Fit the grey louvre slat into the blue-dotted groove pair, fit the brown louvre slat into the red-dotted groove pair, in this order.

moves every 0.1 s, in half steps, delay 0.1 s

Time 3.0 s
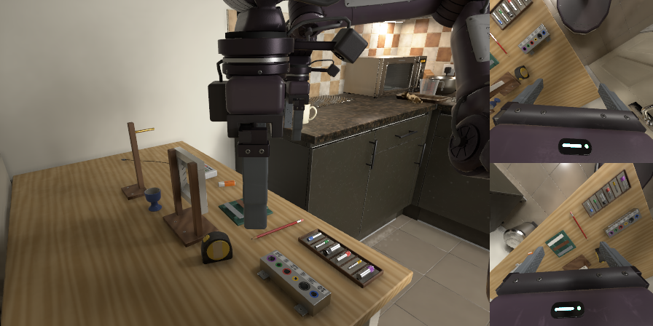C521 R525552428495600498508498400110e600477402 L502535321500600500495500400110e552472260

R437570528499472514500e461544546
R437570526499470514500 L502500496
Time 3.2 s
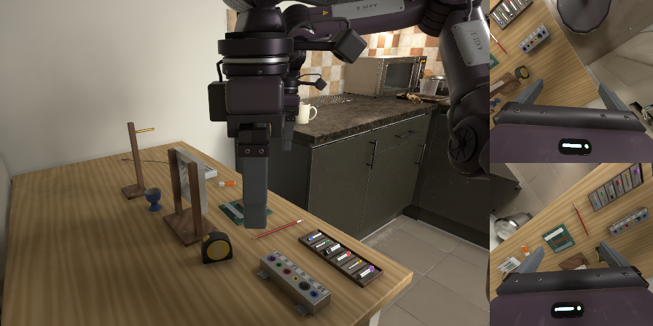C521 R518560432491600496518498402110e596482406 L502535321500600500495500400110e552472260

R437570526497470514500
R439570526497470514500
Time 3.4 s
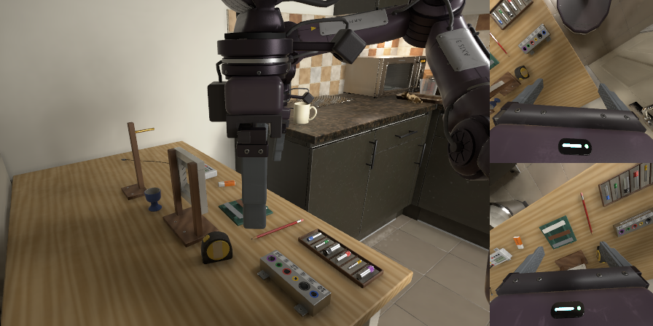C521 R513566434488599494527497404110e594484408 L502535321500600500495500400110e552472260

R441572524499472514500
R448566521499476512500
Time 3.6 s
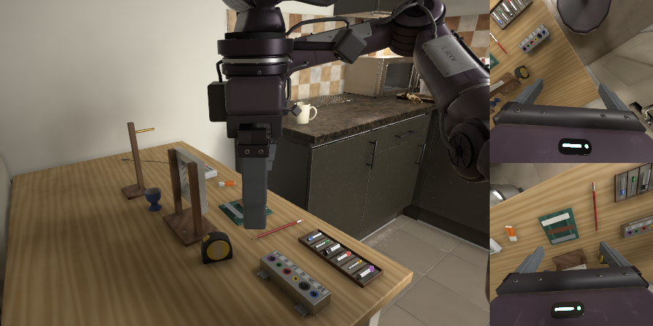C521 R504576438484598490540498408110e585490413 L502535321500600500495500400110e552471260

R456560515499480512500
R463554512499484510500
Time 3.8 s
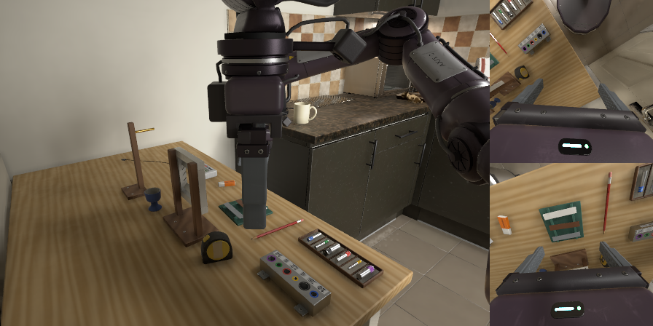C521 R500582439482598488546498411110e583492413 L502535321500600500495500400110e552471260

R471552509499488508500
R478554502499492506500
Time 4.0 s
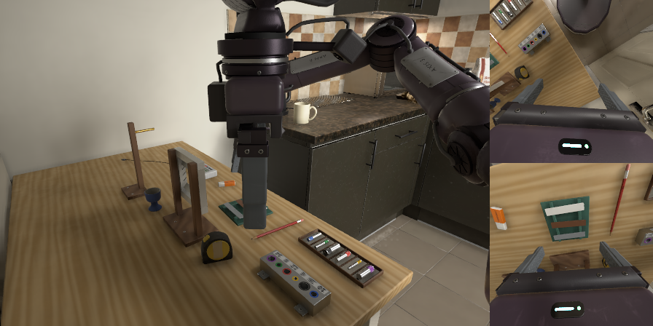C521 R496588441479597487551499414110e579496415 L502535321500600500495500400110e552471260

R484554498
R492546497502498502500
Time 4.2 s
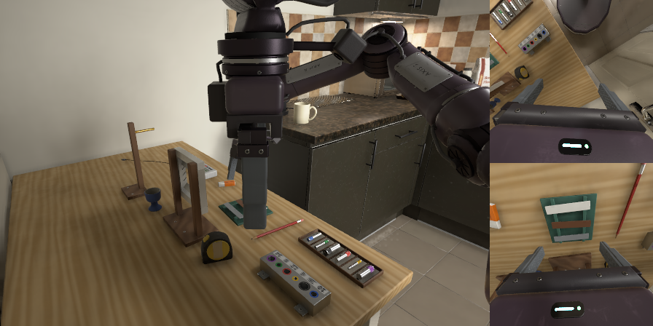C521 R493596441478597486553499415110e575501416 L502535321500600500495500400110e552471260

R497536494
R499518494
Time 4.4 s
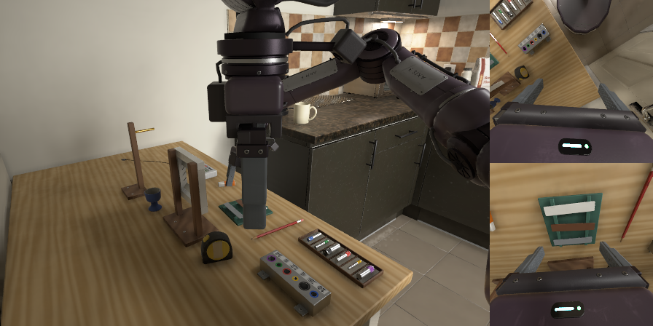C521 R493600441478597486554500416110e574502417 L502535321500600500495500400110e552471260

hold
hold
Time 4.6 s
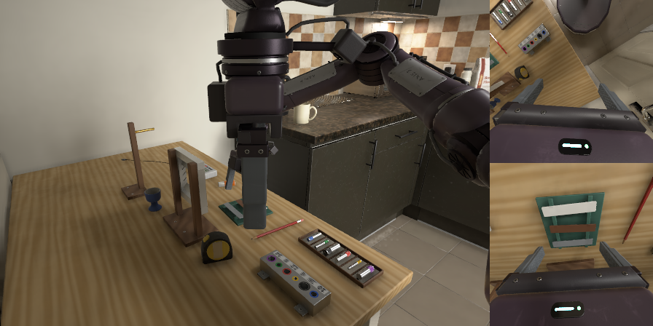C521 R492601440478597486554500416110e573503417 L502535321500600500495500400110e552471260

R504498498
hold
hold
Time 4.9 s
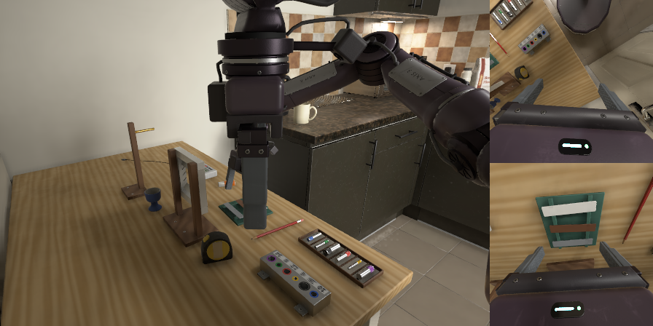C521 R492601440478597486554500416110e573504417 L502535321500600500495500400110e552471260

hold
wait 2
R504494496
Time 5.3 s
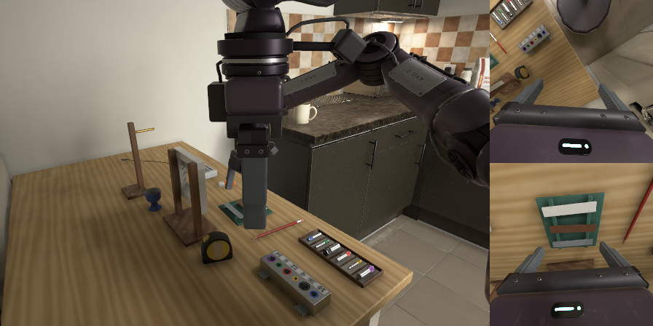C521 R492601441478597486554500416110e573504417 L502535321500600500495500400110e552471260

hold
R504496496
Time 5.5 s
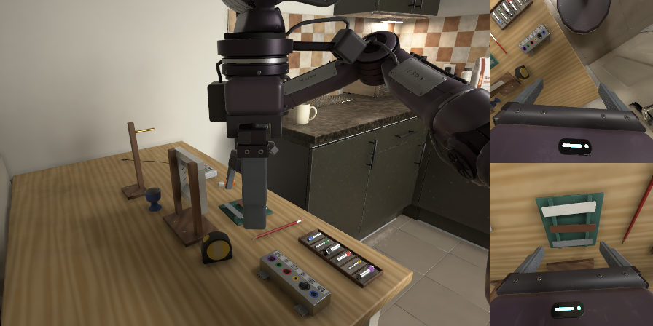C521 R492601440478597486554500416110e574503417 L502535321500600500495500400110e552471260

hold
hold
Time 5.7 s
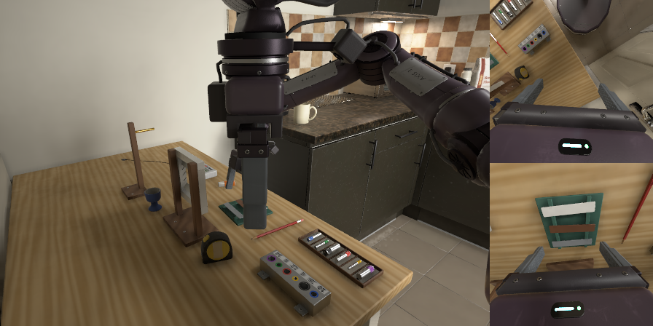C521 R493601440478597486554500416110e574503417 L502535321500600500495500400110e552471260

R500514496
R499530494
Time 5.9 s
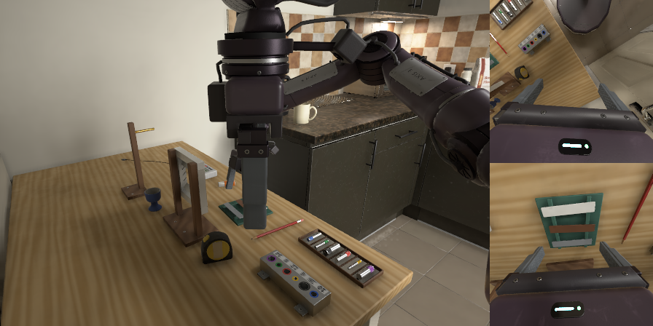C521 R492602440478597486554500416110e573504417 L502535321500600500495500400110e552471260

R499536494
R499534494
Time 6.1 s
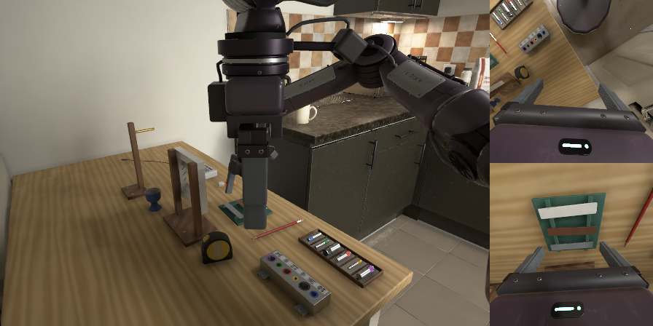C521 R492606440478597486554500416110e573505418 L502535321500600500495500400110e552471260

R500530496500500500500
R502524496
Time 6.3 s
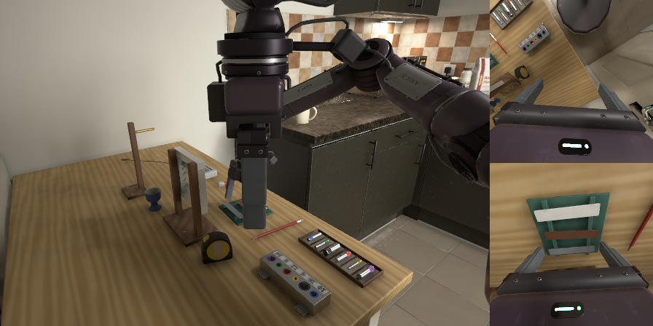C521 R492611439478597486554500416110e571508418 L502535321500600500495500400110e552471260

R502512496500500500500
hold
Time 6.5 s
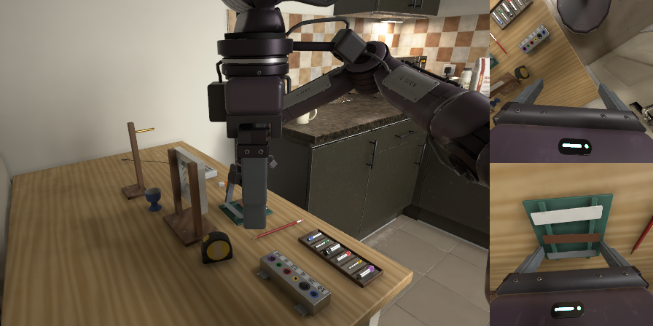C521 R492612439478597486554500416110e570508418 L502535321500600500495500400110e552471260

hold
R502496498500500500479
hold
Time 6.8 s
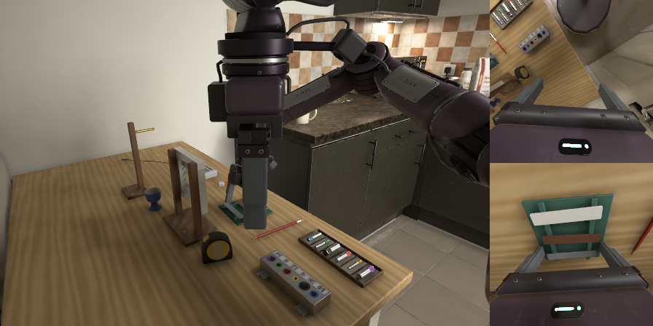C521 R492612439478597486554500416110e570509418 L502535321500600500495500400110e552471260

hold
hold
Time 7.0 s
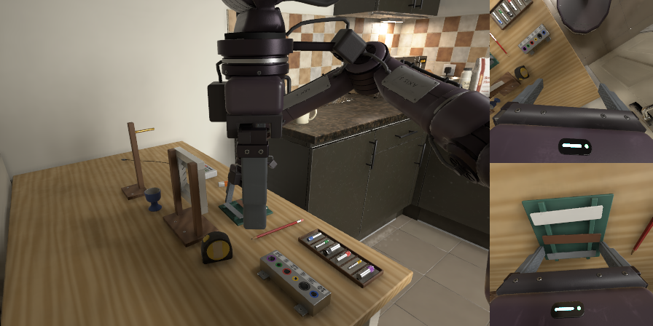C521 R492612439478597486554500416101e570508418 L502535321500600500495500400110e552471260

hold
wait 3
R502484498500500500506
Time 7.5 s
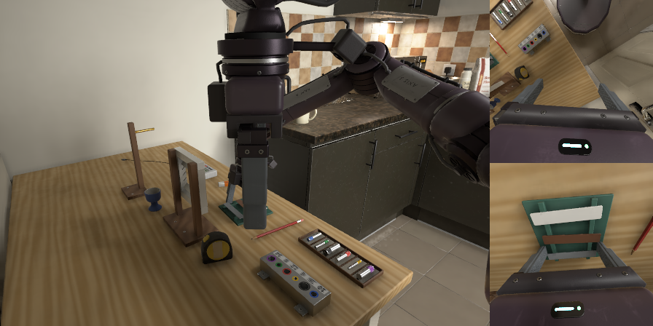C521 R492612439478597486554500416099e570508418 L502535321500600500495500400110e552471260

R500464498
R494440495500500504500
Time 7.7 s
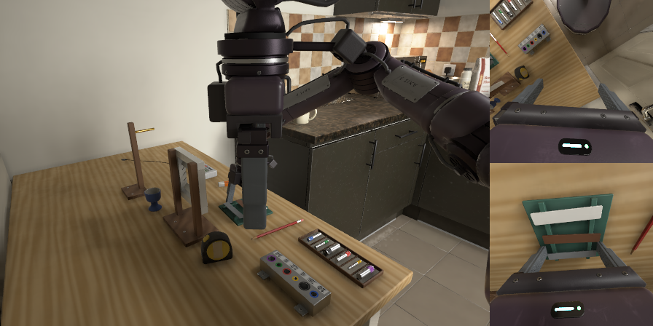C521 R492611439478597486554500416099e570508418 L502535321500600500495500400110e552471260

R487424491497498506500
R473416485493496511500
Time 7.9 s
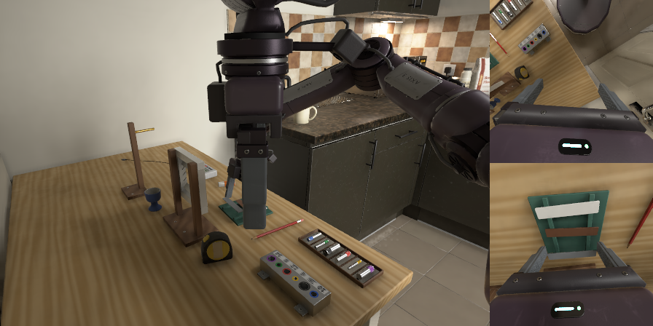C521 R490603439476596485554500416100e573504417 L502535321500600500495500400110e552471260

R458418481488496517500
R442430476486494521500
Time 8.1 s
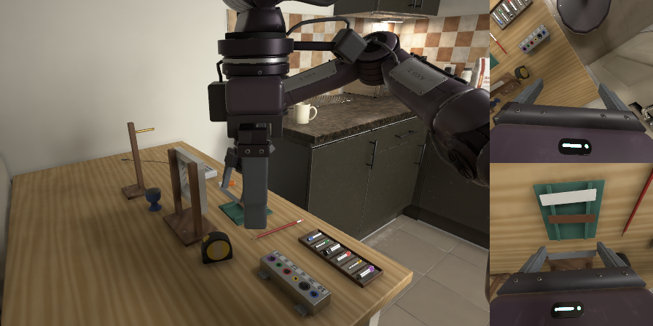C521 R488596438474595483555500416100e574503417 L502535321500600500495500400110e552471260

R433444471486492523500
R441466472488496517500
